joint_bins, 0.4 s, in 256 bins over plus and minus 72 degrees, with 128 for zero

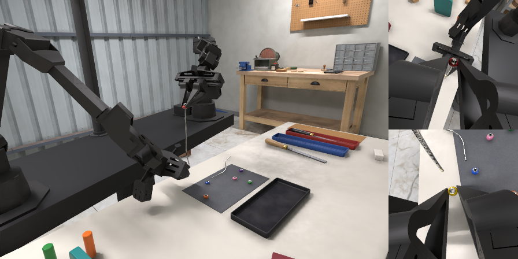R joints 37 23 118 88 30 57, 371 -107 40, 11 72 -69, 99 -13 3, 13. L joints 53 30 62 34 51 130, 369 -78 244, 3 -74 -67, -100 -2 -2, 13. Camera 777 -601 389, -56 77 -31, 81 58 -4

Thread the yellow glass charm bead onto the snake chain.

130 129 126 129 127 117 11 128 128 128 128 128 128 10
